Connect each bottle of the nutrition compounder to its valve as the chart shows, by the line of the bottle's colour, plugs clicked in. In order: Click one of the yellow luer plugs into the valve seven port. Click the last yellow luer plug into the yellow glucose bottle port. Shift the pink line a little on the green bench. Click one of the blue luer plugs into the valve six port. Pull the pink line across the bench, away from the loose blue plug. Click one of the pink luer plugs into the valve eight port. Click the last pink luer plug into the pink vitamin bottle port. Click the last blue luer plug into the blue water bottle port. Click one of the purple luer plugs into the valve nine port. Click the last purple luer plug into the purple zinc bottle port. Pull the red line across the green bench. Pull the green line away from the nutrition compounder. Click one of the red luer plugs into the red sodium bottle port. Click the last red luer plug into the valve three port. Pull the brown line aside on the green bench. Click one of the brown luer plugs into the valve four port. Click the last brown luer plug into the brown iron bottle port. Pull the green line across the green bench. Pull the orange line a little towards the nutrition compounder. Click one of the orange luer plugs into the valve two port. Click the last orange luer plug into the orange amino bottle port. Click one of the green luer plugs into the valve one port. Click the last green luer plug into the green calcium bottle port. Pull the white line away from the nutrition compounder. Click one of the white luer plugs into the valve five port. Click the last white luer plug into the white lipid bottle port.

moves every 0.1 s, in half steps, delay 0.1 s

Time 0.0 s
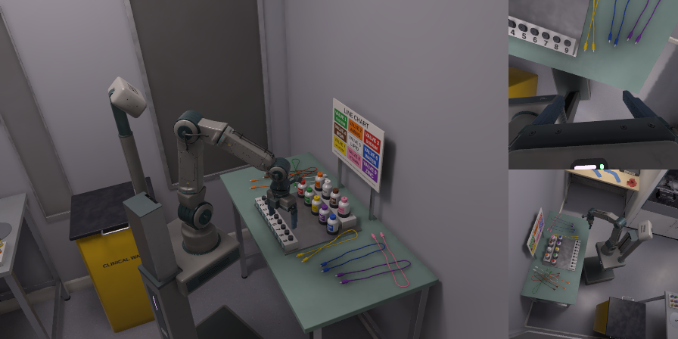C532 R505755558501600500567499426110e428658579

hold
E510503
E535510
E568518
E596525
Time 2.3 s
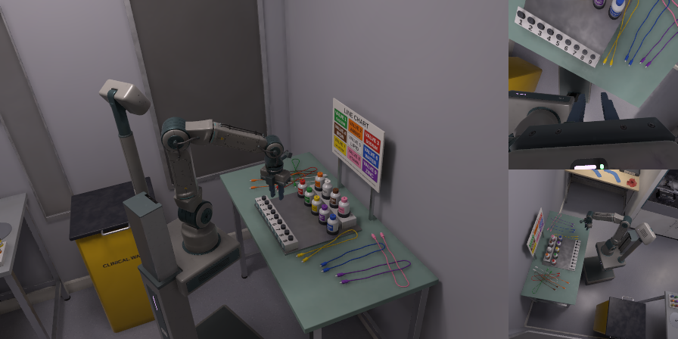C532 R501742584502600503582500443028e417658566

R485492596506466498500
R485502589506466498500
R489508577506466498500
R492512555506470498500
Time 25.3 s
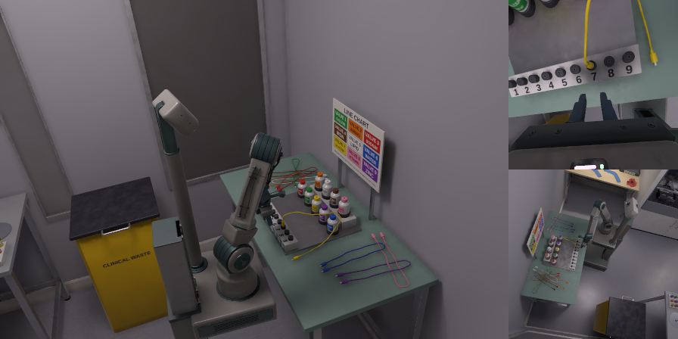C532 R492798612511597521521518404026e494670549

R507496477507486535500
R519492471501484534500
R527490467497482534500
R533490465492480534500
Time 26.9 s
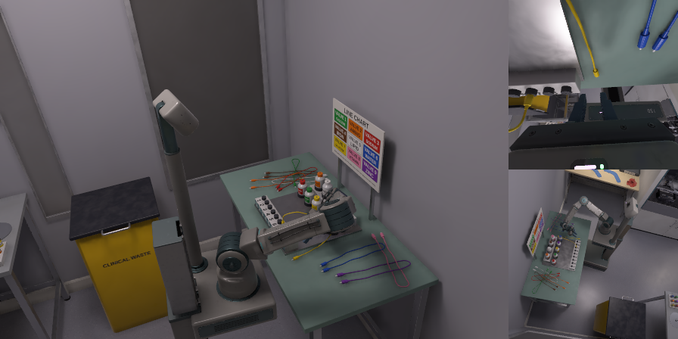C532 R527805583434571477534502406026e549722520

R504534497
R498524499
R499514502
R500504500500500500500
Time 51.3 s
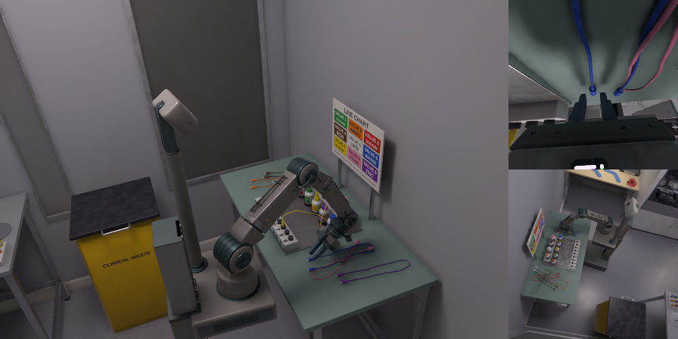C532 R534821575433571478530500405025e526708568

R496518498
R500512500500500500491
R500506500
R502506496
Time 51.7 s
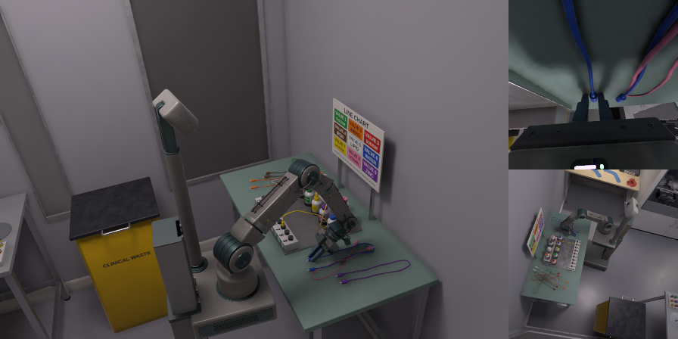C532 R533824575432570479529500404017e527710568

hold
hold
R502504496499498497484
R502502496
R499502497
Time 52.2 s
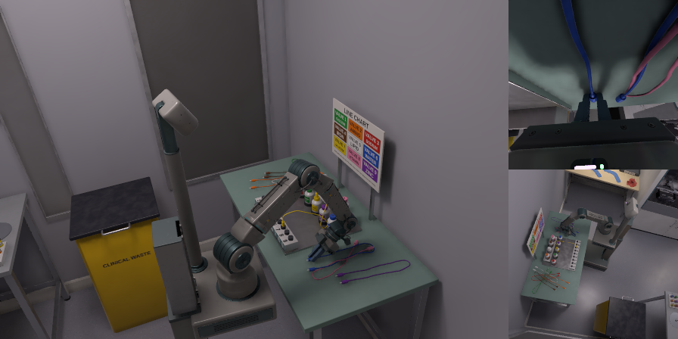C532 R534824575432571479530500405012e527710569

R499502497500500500500
hold
hold
R497482496504504495500
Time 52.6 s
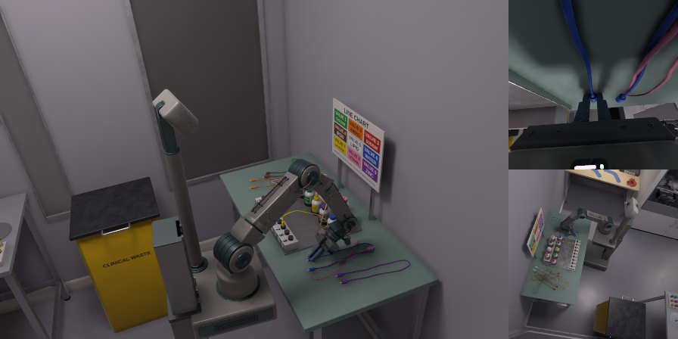C532 R534824575432571479530501405012e527710568

R494460495511510492500
R487432494520516486500
R478414494525518481500
R470402494525520477500
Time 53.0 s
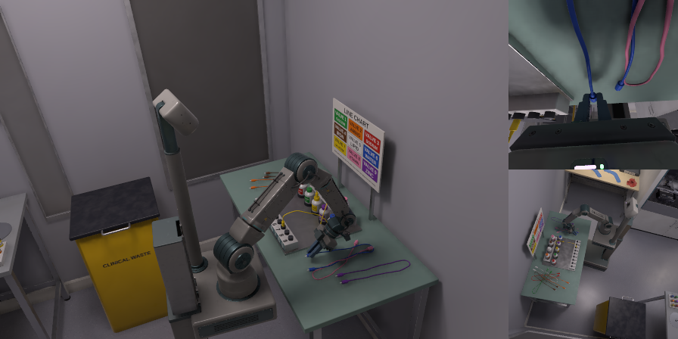C532 R532815574437577492522508403012e524699563

R462400497523522476500
R455400500519522474500
R452400503517518475500
R445402509511516472500
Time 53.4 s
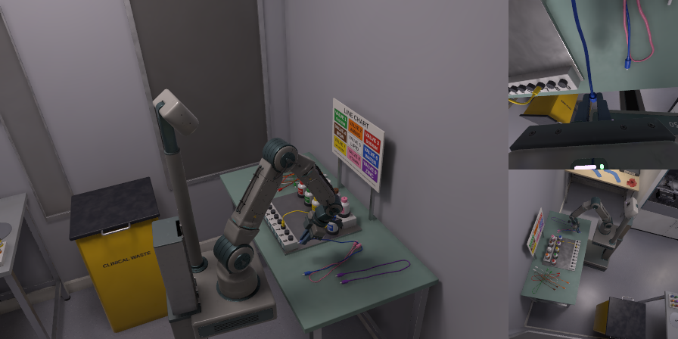C532 R524794573453587513510520403012e506675547

R441406516508514470500
R439412526503510466500
R437420534500508464500
R438434545496506462500
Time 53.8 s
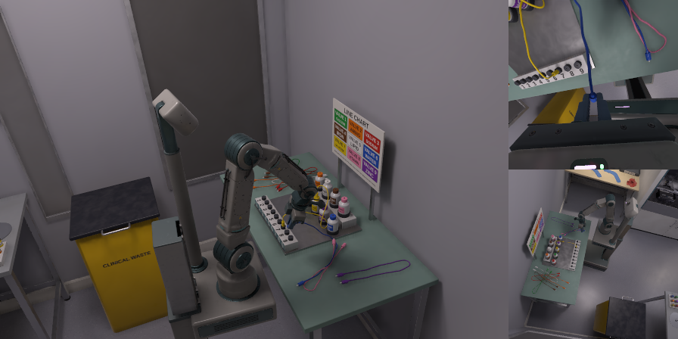C532 R511775578476595521507523403012e477660531

R442450554494502462500
R450472562493500461500
R454490567491500460500
R461508570491498460500
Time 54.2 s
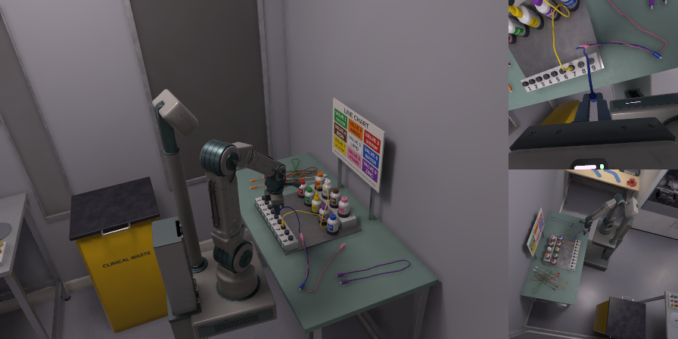C532 R500766589503599516511516402012e459657519

R468520575493498461500
R476536577493498461500
R480548577495500460500
R489562577498502459500
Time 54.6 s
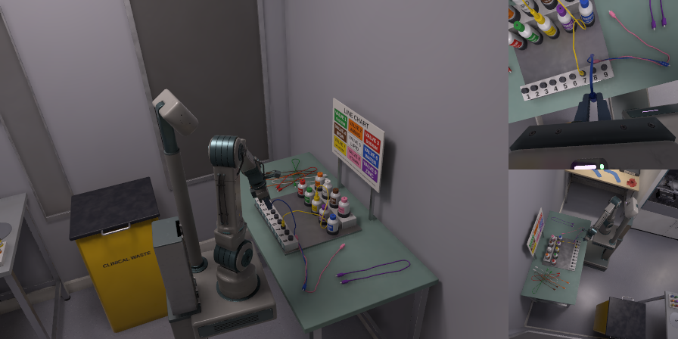C532 R493771605530595510515505401012e463658530

R494570575501502458500e517544642
R504580569501504458500e499560648
R513584560502506459500e486572647
R525582544505508462500e484576628
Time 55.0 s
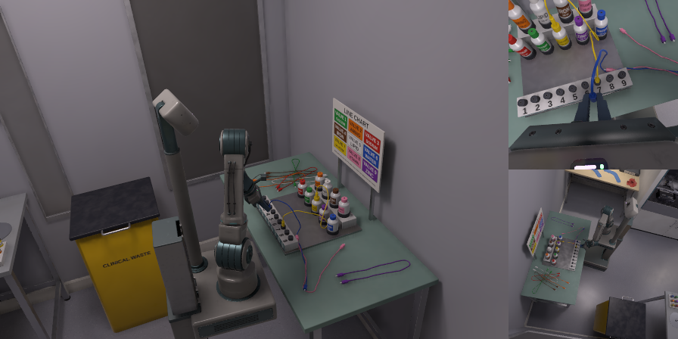C532 R492786620556582508514500401012e468667558

R535572528504508469500
R550550516
R559530507501502494500
R545512500
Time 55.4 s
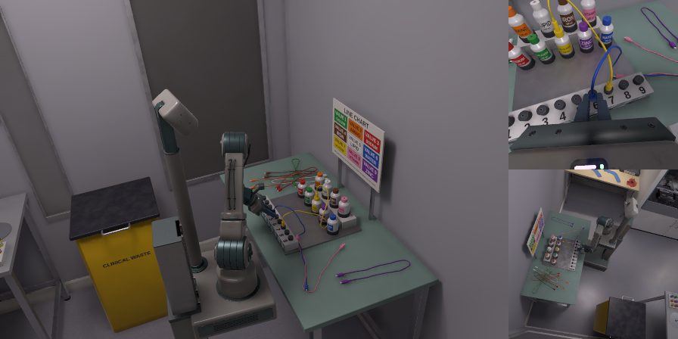C532 R501800626570571507510500400012e467681580

hold
hold
hold
R503500499
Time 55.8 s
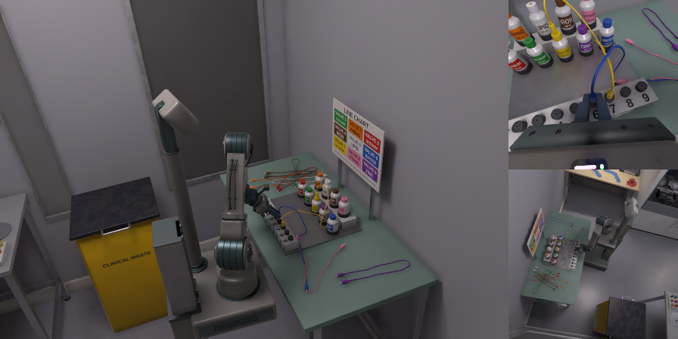C532 R503801626570571507509500400012e468682580

hold
hold
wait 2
R498506504
R498512508
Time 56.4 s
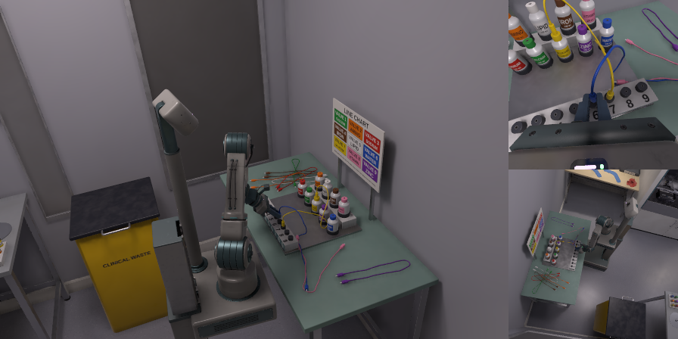C532 R504801626570571507509500400012e468682580

R498516508
R498516504
R500516500
R501518498
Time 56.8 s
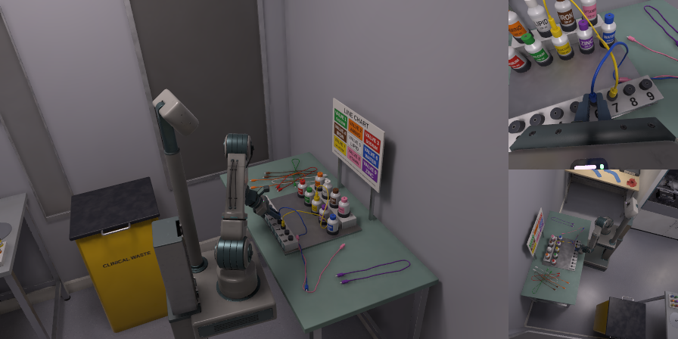C532 R503804627570571507509500400012e468684583

R500514500500500500500
R500510500
hold
hold
R500518500
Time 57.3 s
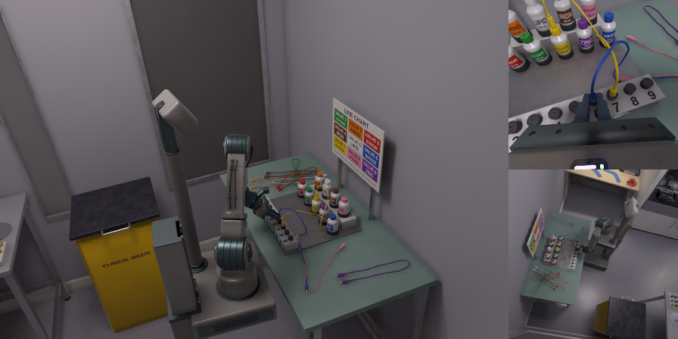C532 R503805627571570507509500400012e467685584

R500524500
R500524500
hold
hold
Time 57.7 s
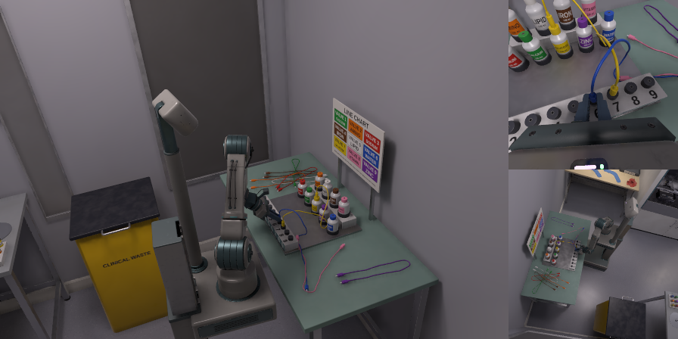C532 R503806627572569507509500400012e467687585

R500506500
R500498500
R500496500
hold
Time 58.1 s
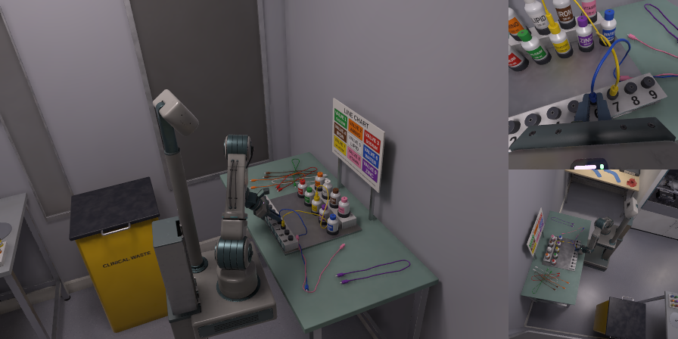C532 R503806627571571506509500400012e468686585

hold
R498496499500500500516
hold
hold
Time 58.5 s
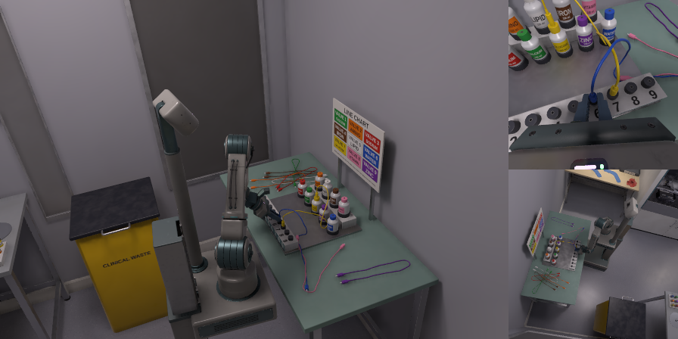C532 R503806627570571506509500400027e468686584

hold
R496496500
R487486498
R472472498
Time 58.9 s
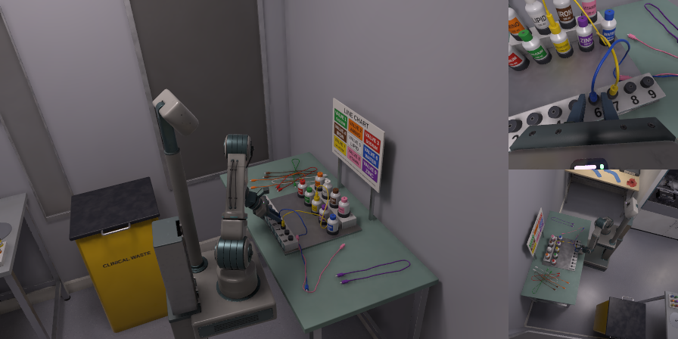C532 R503805627570571506509500400028e468685584

R458458495
R458442490496498503500
R469426482490494511500
R485416471484492519500
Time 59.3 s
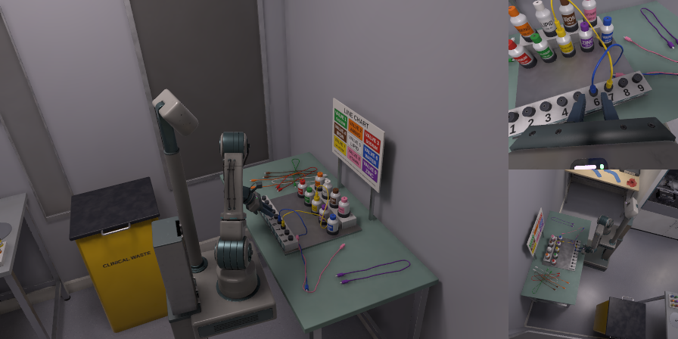C532 R494793625568573506511497401028e465677574

R499414457479488525500
R510422447478486527500
R518436440478484527500
R523454435478484527500
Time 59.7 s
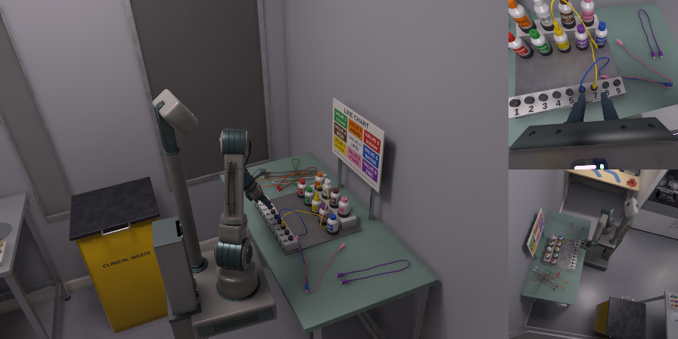C532 R495779617555583501521488403028e468667558

R526470433477484529500
R531486428477484529503
R534500425478482527500
R538514423481480526503
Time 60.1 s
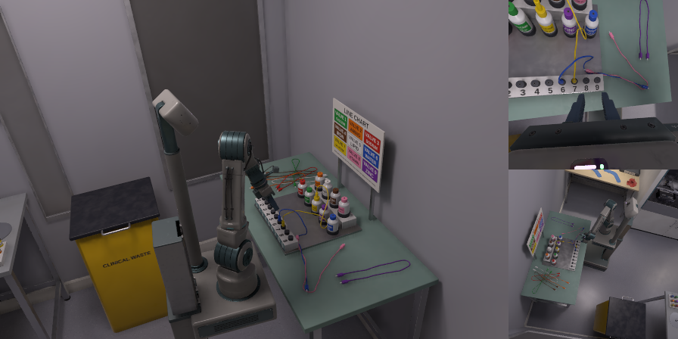C532 R500773602538592493536479409031e469661542

R540526419481480526500
R542538418482480527504
R545548417482478527500
R547556418485478526504
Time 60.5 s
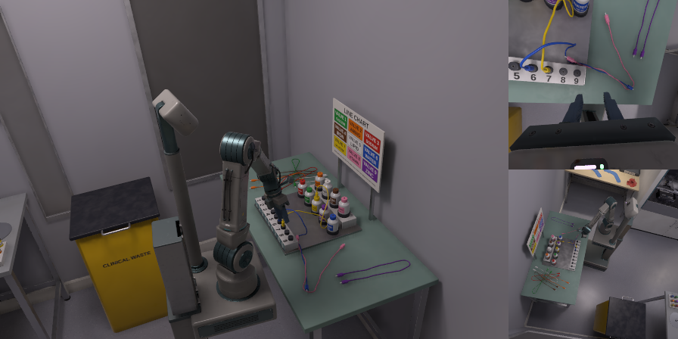C532 R509779586522597485553476419038e472660537

R548560421488480525500
R549562424489480526504
R547564427492478525500
R548564430497478525504
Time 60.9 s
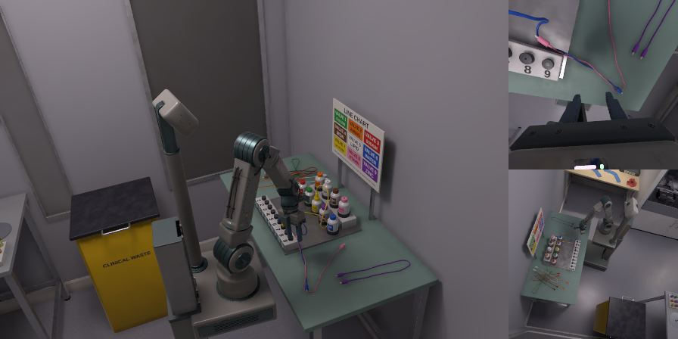C532 R519792569506598479568481430046e483663539

R547564432501476525500
R542554442504478524500
R531540459507478521500
R517522479506484514500
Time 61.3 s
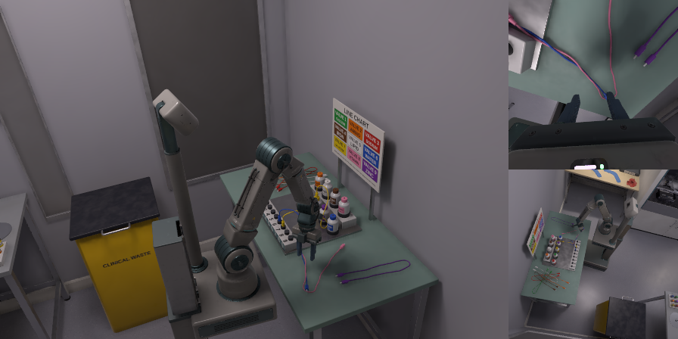C532 R528804556492598480581495442050e501669538

R506508492504492506500
hold
hold
hold
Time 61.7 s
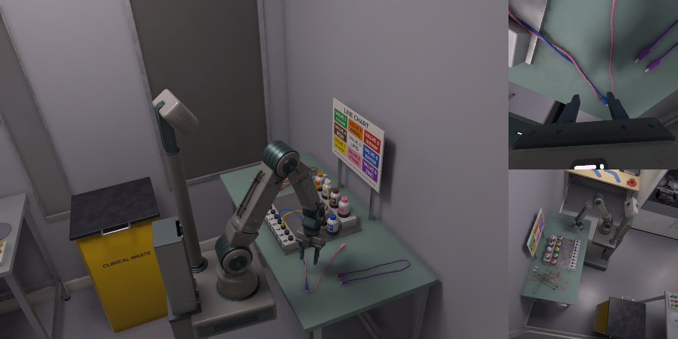C532 R529806554488598482584500446050e506672535

R498490495495496502476
R495476488487490505500
R493464483479482506500
R494460481474476507500
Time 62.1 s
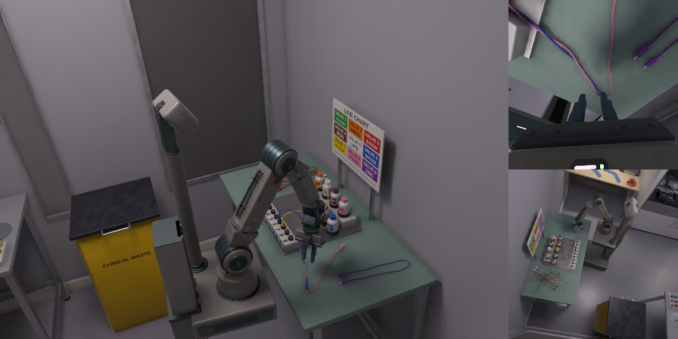C532 R528803553487596476587499450026e505671536

R494466481471474508500
R494478481471474510500
R494494481471474510500
R495508482471474510500
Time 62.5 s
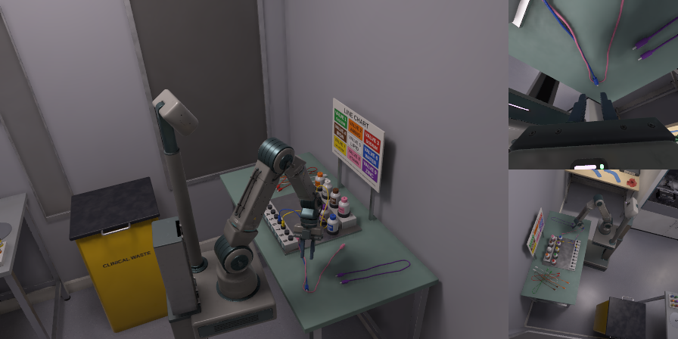C532 R527797549488589455595496468026e502671539

R496524485471474510500
R497534488471474508500
R498540490474476507500
R497542492477480506500
